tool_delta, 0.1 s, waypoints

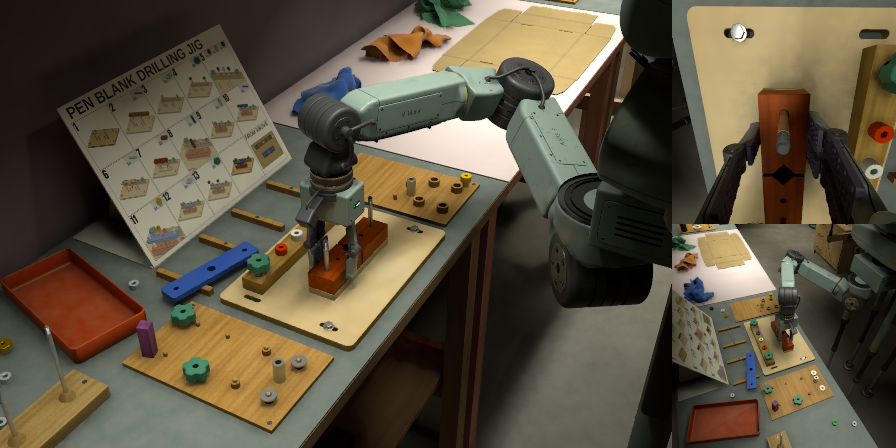R -25 768 1033, 0 100 0, -86 0 51, 46. Base. Camera 1668, -2 56 83, 100 3 0

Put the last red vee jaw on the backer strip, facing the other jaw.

R500500500500501501511 B500500500
